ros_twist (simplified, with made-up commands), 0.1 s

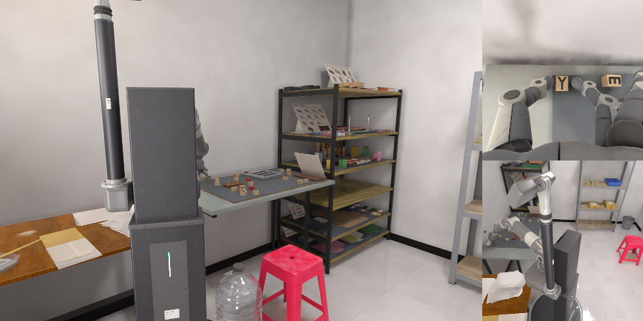R 923 -117 51, 58 20 -79, 38 -92 5, 34, tips 0 -30 176, 30 124 157, 0 27 178, -30 122 159. Base. Camera -1024 -47 491, 96 -21 -17, -21 -98 -1

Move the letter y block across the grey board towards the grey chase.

twist: {linear: {x: 0.001, y: 0.000, z: -0.037}, angular: {x: 0.00, y: 0.00, z: 0.00}}
gripper: {position: 0.033}
thumb: {thumb_x: 0.000, thumb_y: 0.000, thumb_z: 0.000}
index: {index_x: 0.000, index_y: 0.000, index_z: 0.000}
middle: {middle_x: 0.000, middle_y: 0.000, middle_z: 0.000}
ring: {ring_x: 0.000, ring_y: 0.000, ring_z: 0.000}
cmd_vel: {linear: {x: 0.000, y: 0.000}, angular: {z: 0.00}}
